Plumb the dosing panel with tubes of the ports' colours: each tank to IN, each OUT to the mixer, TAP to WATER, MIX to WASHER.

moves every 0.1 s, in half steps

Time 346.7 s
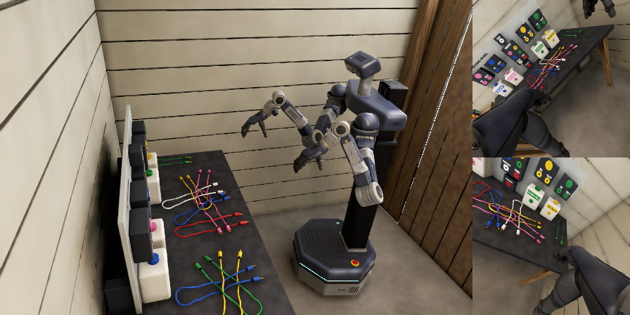C530 R530699650500600500400500498096t515488623i521606624m504606625r487607622l472604602e610703650 L588702574500600500600500502096t515512623i521394624m504394625r487393622l472396602e646708534

R503498503 L503498503
hold
R498492504497500503500
R492484507494500505500e488498508
R486476512492500507500e480496514
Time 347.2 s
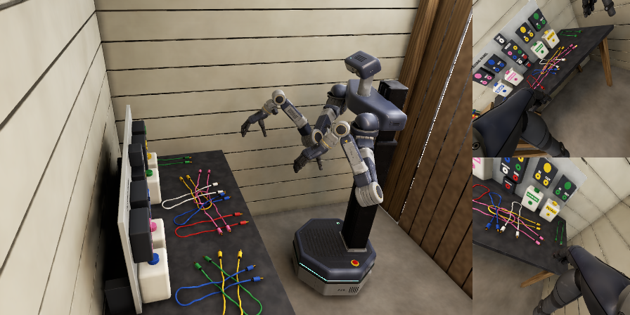C530 R530698650499600499400499498096t515488623i521606624m504606625r487607622l472604602e608703651 L588702574500600500600500502096t515512623i521394624m504394625r487393622l472396602e646708534

R483466517489500509500e474494519
R479456521486498512500e468492524
R477446525485498516500e464492531
R475434529483498520500e460490537
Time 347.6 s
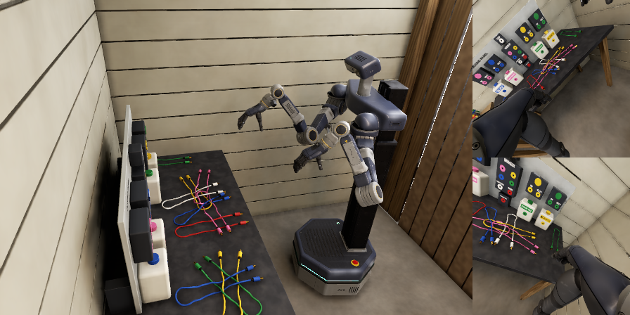C530 R524689654490599489401489498096t515488623i521606624m504606625r487607622l472604602e602701656 L588702574500600500600500502096t515512623i521394624m504394625r487393622l472396602e646708534

R476426536481496521500e456488543
R478418539483494523500e452486552
R482412544484492527500e451486560 L501498502
R489406546485492529500e454484566
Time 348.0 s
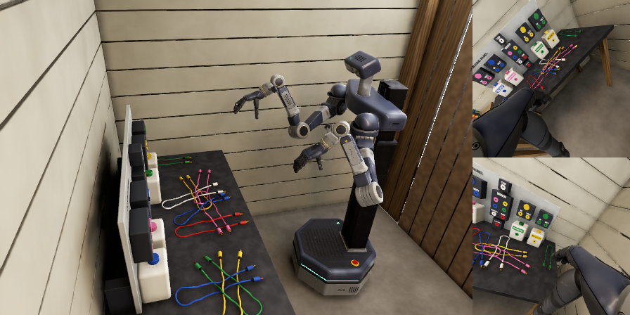C530 R518671661473593476404471496096t515488623i521606624m504606625r487607622l472604602e592698667 L588702574500600500600500502096t515512623i521394624m504394625r487393622l472396602e646708534

R499404551488490529500e454486579
R505402559489492530500e455482592
R510406567489496528500e460478598
R519410571492496528500e468478601
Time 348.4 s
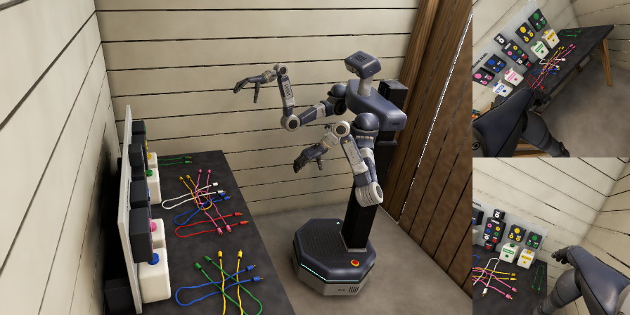C530 R517649673455583467413451494096t515488623i521606624m504606625r487607622l472604602e582694687 L588702574500600500600500502096t515512623i521394624m504394625r487393622l472396602e646708534

R528416566495494528500e478482606
R538426560500494524500e486478612
R544440554503492519500e495478617
R549452548506490516500e505476617
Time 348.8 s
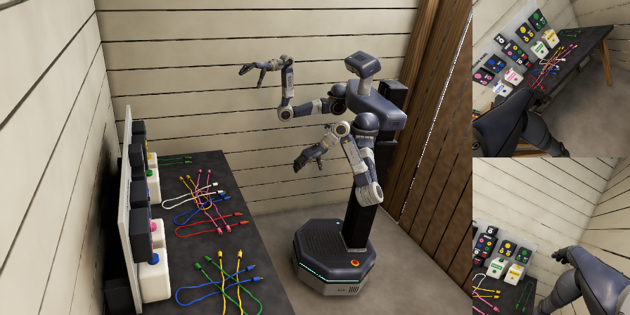C530 R524633686443574465424436491096t515488623i521606624m504606625r487607622l472604602e579689711 L588702574500600500600500502096t515512623i521394624m504394625r487393622l472396602e646709534

R554466541508490512500e517476615
R556482534511492507500e528476616
R554496530513492500500e536478609
R552510527513492494500e546476606
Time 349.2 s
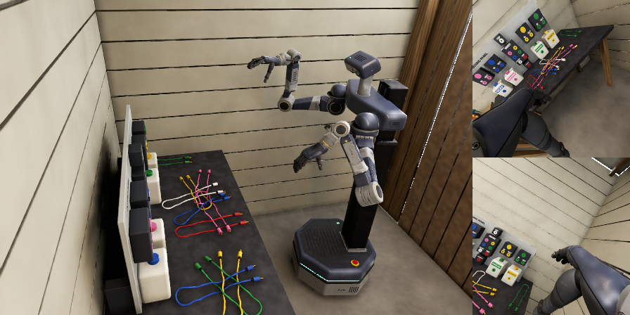C530 R535629694441574468428433481096t515488623i521606624m504606625r487607622l472604602e584683736 L588702574500600500600500502096t515512623i521394624m504394625r487393622l472396602e646709534

R549522524513492491500e555478601
R548534522512492487500e560478588
R548540522511494482500e563478580
R548546522509496479500e567478572
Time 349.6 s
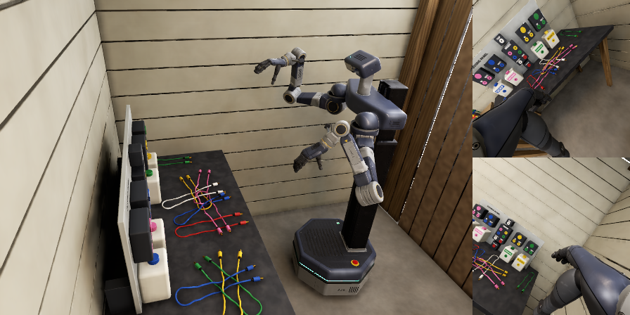C530 R546636699450582473423443471096t515488623i521606624m504606625r487607622l472604602e597678757 L588702574500600500600500502096t515512623i521394624m504394625r487393622l472396602e646708534

R545548522506498476500e566478562
R541546520506500476500e567476553
R539548522505500475500e565478545
R538544520503500476500e558486537
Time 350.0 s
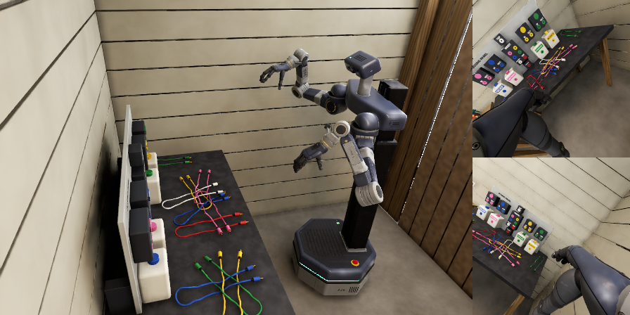C530 R554646703463590476416457468096t515488623i521606624m504606625r487607622l472604602e612673769 L588702574500600500600500502096t515512623i521394624m504394625r487393622l472396602e646709534

R536538517500502479500e556486531
R533534517499504480500e549486524
R529530515500502482500e543488519
R523524512500502484500e533490514
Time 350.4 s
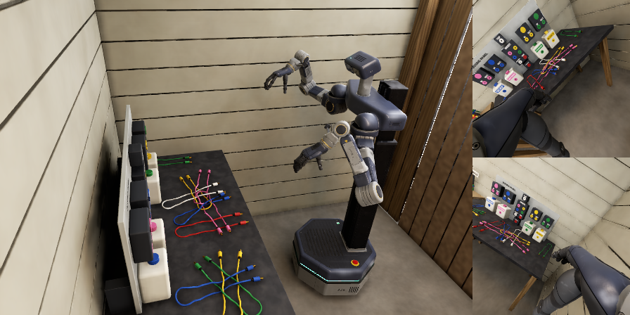C530 R562655707478595477409471470096t515488623i521606624m504606625r487607622l472604602e623671775 L588702574500600500600500502096t515512623i521394624m504394625r487393622l472396602e646708534

R519516507499502490500e522492507
R514512504499502493500e515498505
R507506502e508500503
Re504498502
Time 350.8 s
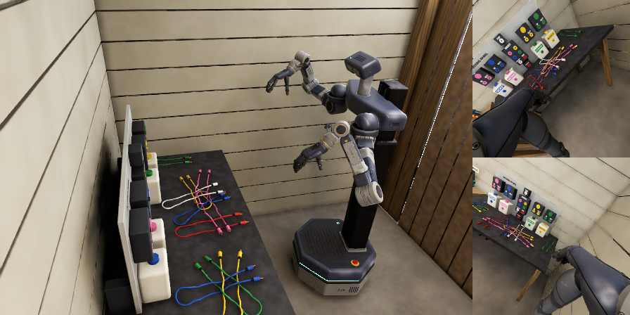C530 R566658709485596477407478471096t515488623i521606624m504606625r487607622l472604602e627670776 L588702574500600500600500502096t515512623i521394624m504394625r487393622l472396602e646708534

hold
hold
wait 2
R504498502
hold
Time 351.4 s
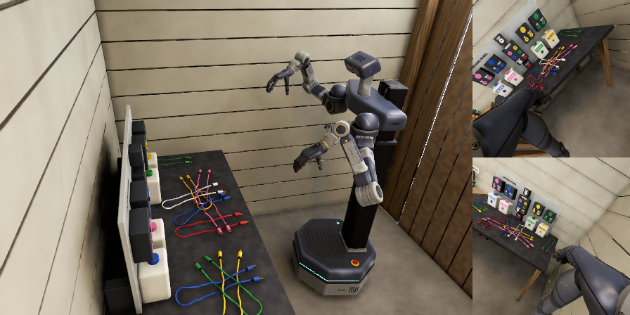C530 R566658709485596477407478471096t515488623i521606624m504606625r487607622l472604602e628669776 L588702574500600500600500502096t515512623i521394624m504394625r487393622l472396602e646708534

hold
R503498500
R503496500 L503500500
R503490500e497492500 Le507502505
R503484500e497484500 Le511502509
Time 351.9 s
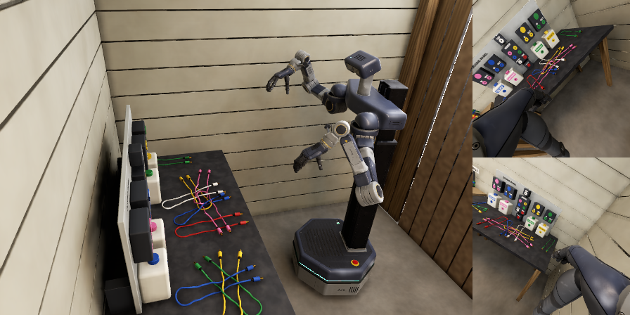C530 R566657709485596477407478471096t515488623i521606624m504606625r487607622l472604602e628669776 L588702574500600500600500502096t515512623i521394624m504394625r487393622l472396602e646709534

R503478500e500478500 Le515502514
R503472500e500472500 L503502500e519502516
R503466500e500466500 Le521502519
R503462500e500464500 Le522500523
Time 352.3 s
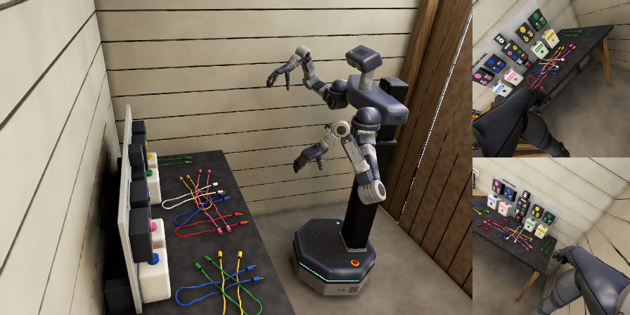C530 R566650709485596477407478471096t515488623i521606624m504606625r487607622l472604602e628662776 L588702574500600500600500502096t515512623i521394624m504394625r487393622l472396602e650709537

R503460500e499462498 Le525500526
R502460499e499462498 Le525498529
R502462499e500462500 Le526498530
R503464500e500464500 Le523496530
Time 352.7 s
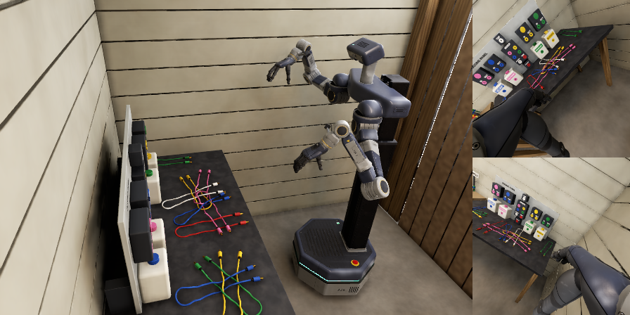C530 R566642709485596477407478471096t515488623i521606624m504606625r487607622l472604602e628654776 L588702574501600500600499502096t515512623i521394624m504394625r487393622l472396602e656708543

R503466500e500468500 L502498499e522496529
R503470500e500470500 L502498499e519496526
R503476500e500476500 Le515496521
R503482500e500484500 L503498500
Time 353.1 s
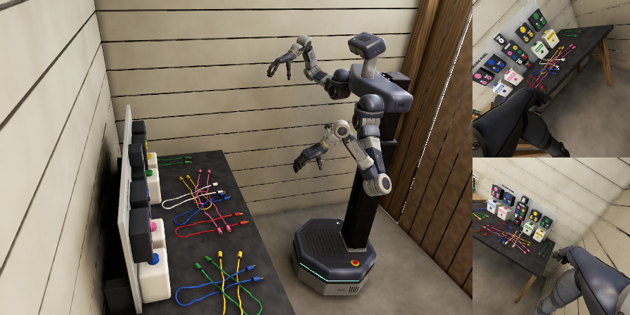C530 R566636709485596477407478471096t515488623i521606624m504606625r487607622l472604602e628647776 L588702574501600500600499502096t515512623i521394624m504394625r487393622l472396602e660707549

R503490500
hold
hold
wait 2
L503500500
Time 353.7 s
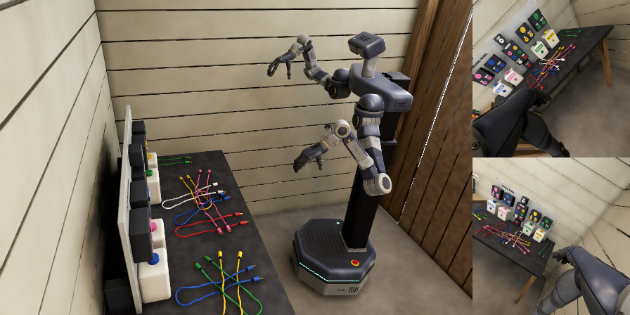C530 R566635709485596477407478471096t515488623i521606624m504606625r487607622l472604602e628646776 L588702574500600500600500502096t515512623i521394624m504394625r487393622l472396602e661707550

L506506500502500499500
L508512501505500496500
L510516502506500495500e515504511
L511520504508500493500e519504513
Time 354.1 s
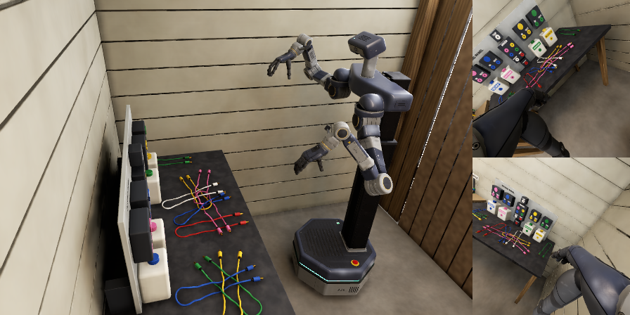C530 R566635709485596477407478471096t515488623i521606624m504606625r487607622l472604602e628646776 L589705574504600504600496502096t515512623i521394624m504394625r487393622l472396602e663708551

L514524504509500492500e521506516
L518528506511500491500e521510519
L519532510512498490500e524512522
R502498499 L520534514514500488500e524516525
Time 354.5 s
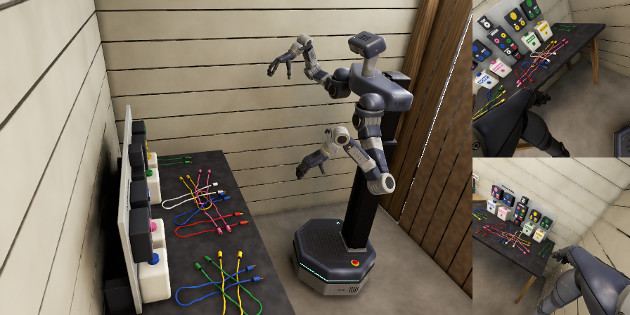C530 R566635709485596477407478471096t515488623i521606624m504606625r487607622l472604602e628646776 L593711576510599511599490502096t515512623i521394624m504394625r487393622l472396602e668711556

L520536517515500490500e526514530
L520538520518500490500e529516533
L521538524522500492500e527516538
L519536531523500493500e524518543
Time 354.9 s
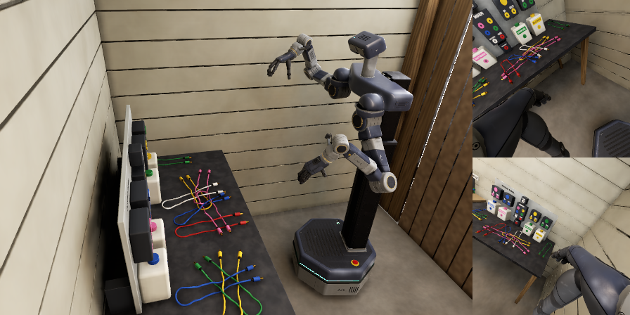C530 R566635709485596477407478471096t515488623i521606624m504606625r487607622l472604602e628646776 L597720582518595527598482499096t515512623i521394624m504394625r487393622l472396602e674714564

L516534537525502492500e519518547
L512530542526502494500e516518549
L508526546527502498500
L502520548528502502500
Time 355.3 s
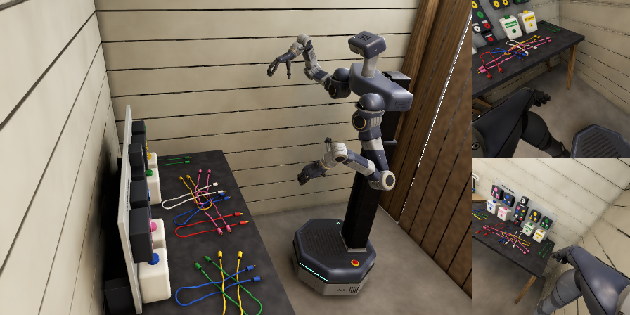C530 R566635709485596477407478471096t515488623i521606624m504606625r487607622l472604602e628646776 L599726593521587545598479494096t515512623i521394624m504394625r487393622l472396602e678718575

L496514551530502504500e503520558
L489508554529502507500e492520562
L480500554529502509500e485518560
L473490552529504512500e477516556
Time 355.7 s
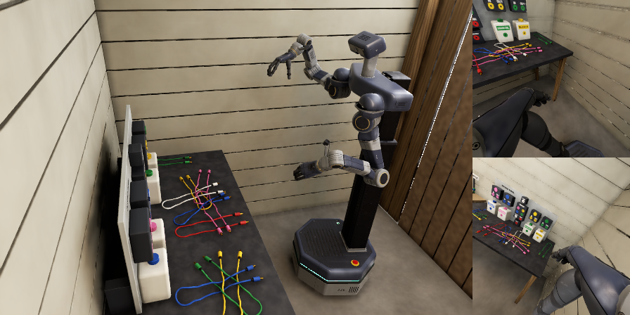C530 R566635709485596477407478471096t515488623i521606624m504606625r487607622l472604602e628646776 L596727605518576563598487488096t515512623i521394624m504394625r487393622l472396602e677722588

L465482548527504516500e470516554
L457474545525504520500e464514550
L452466539524502522500e457512545
L448460531521502524500e452512536
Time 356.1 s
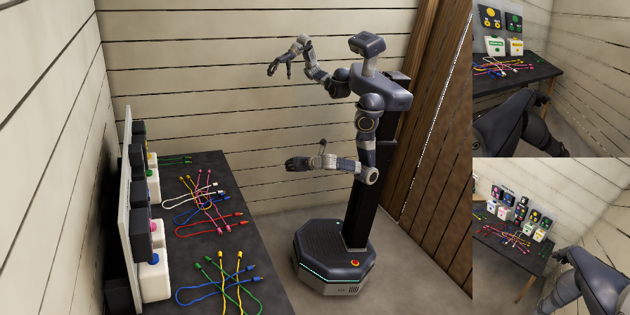C530 R566635709485596477407478471096t515488623i521606624m504606625r487607622l472604602e628646776 L585721616509565576599505484096t515512623i521394624m504394625r487393622l472396602e669725599

L446454523516504528500e447510527
L445448516513504531500
L443444507510502531500
L443442498505502530500e438502498
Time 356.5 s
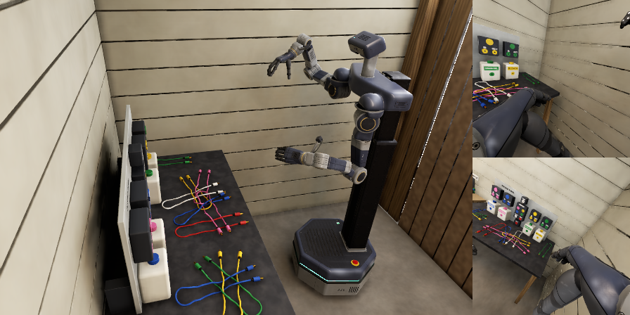C530 R566635709485596477407478471096t515488623i521606624m504606625r487607622l472604602e628646776 L572709619498558581594528483096t515512623i521394624m504394625r487393622l472396602e657727603

L446442489501502528500e439500484
L445438479496502532500e436496471
L454444474492502531500e443494464
L461452470491502526500e451492458
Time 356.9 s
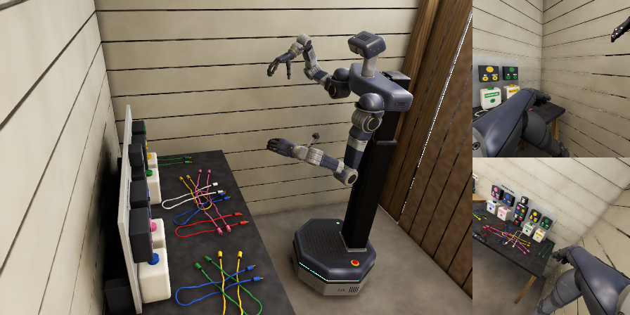C530 R566635709485596477407478471096t515488623i521606624m504606625r487607622l472604602e628646776 L560697615486560579586547479096t515512623i521394624m504394625r487393622l472396602e643726598

L464458465485502523500e457488450
L468464459483500520500e465484441
L474474454480498517500e477484436
L478482450479498513500e484482432
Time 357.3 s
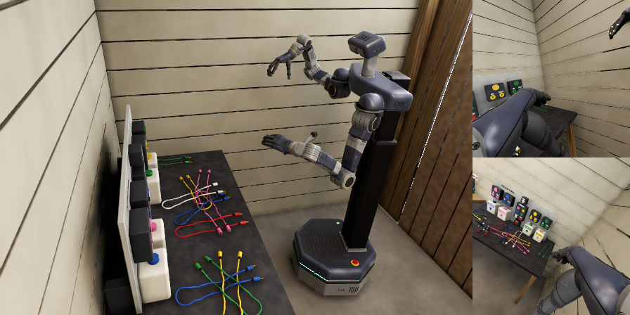C530 R566635709485596477407478471096t515488623i521606624m504606625r487607622l472604602e628646776 L553691605478568570578555472096t515512623i521394624m504394625r487393622l472396602e636723585

L483490446478498511500e493478430
L490498443477498507500e501476428
L495508439476498502500e510474428
L498516436476496500500e518472432
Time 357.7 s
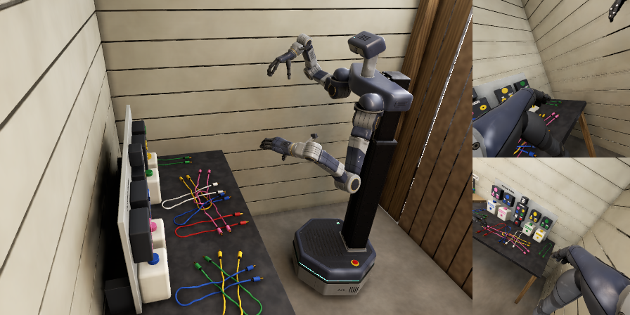C530 R566635709485596477407478471096t515488623i521606624m504606625r487607622l472604602e628646776 L550692592474578556577552463096t515512623i521394624m504394625r487393622l472396602e636718570

L504522434476496497500e528470434
L510528431478494493500e533470437
L517532430479494491500e538470443
L521536429481494490500e542468448
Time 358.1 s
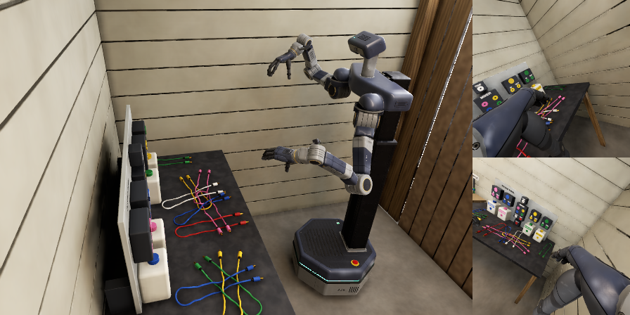C530 R566635709485596477407478471096t515488623i521606624m504606625r487607622l472604602e628646776 L552699576477588542581541458096t515512623i521394624m504394625r487393622l472396602e643711556

L527538430481492487500e546468453
L532540430483492486500e547468460
L535542433485492486500e547470465
L539540438487492485500e548470470
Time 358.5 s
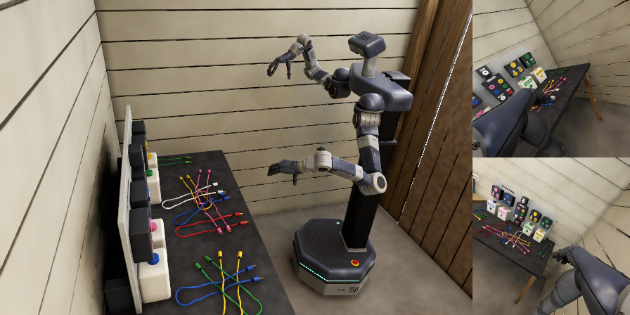C530 R566635709485596477407478471096t515488623i521606624m504606625r487607622l472604602e628646776 L559708560484594529587527459096t515512623i521394624m504394625r487393622l472396602e654705547

L543538442490492485500e544472475
L543536445491492487500e544472481
L542534451491494487500e541474483
L543532455492494488500e536476487
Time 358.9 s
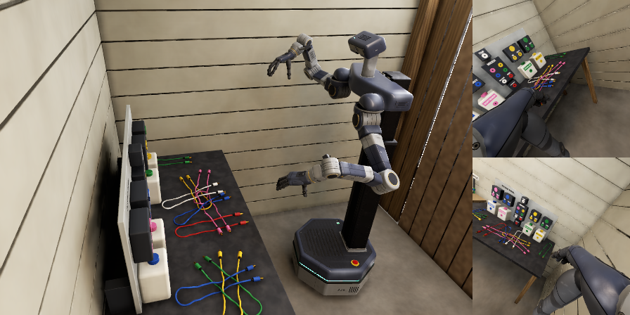C530 R566635709485596477407478471096t515488623i521606624m504606625r487607622l472604602e628646776 L569717548493597522592515463096t515512623i521394624m504394625r487393622l472396602e664699543

L540528461494494490500e532480491
L535522467495494488500e528482492
L532520473497494490500e522486495
L527516479496496493500e520488496
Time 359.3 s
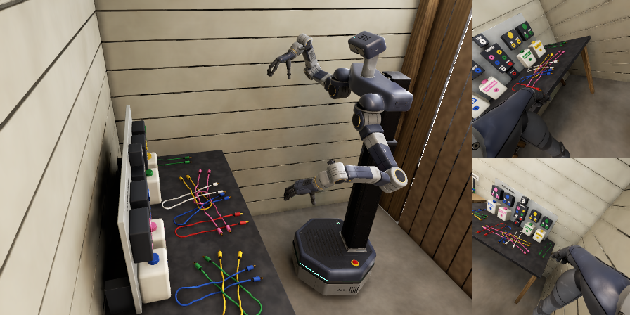C530 R566635709485596477407478471096t515488623i521606624m504606625r487607622l472604602e628646776 L576722542499598519594508466096t515512623i521394624m504394625r487393622l472396602e670695541

L520510486e514490498
L513506491499498498500e509494498
L507502496
hold
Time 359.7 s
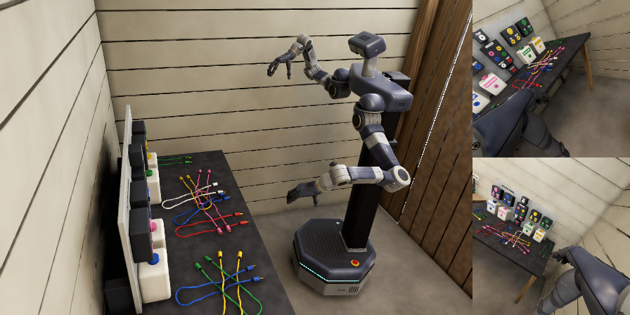C530 R566635709485596477407478471096t515488623i521606624m504606625r487607622l472604602e628646776 L578724539501598518594505468096t515512623i521394624m504394625r487393622l472396602e673694541

L503498500
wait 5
L504498502
hold
hold
hold
hold
Ri501500500r500494501l500499500 L500498500
